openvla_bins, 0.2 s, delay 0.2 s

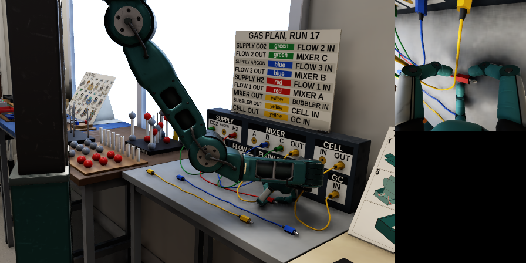R 218 203 1157, -20 66 72, 22 75 -62, 35, tips 0 -25 137, 22 13 136, -22 13 136. Base. Camera 456, 3 -97 -22

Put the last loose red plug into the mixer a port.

128 128 128 128 128 128 43 128 128 128 128 128 128 128 128 128 128 128 128
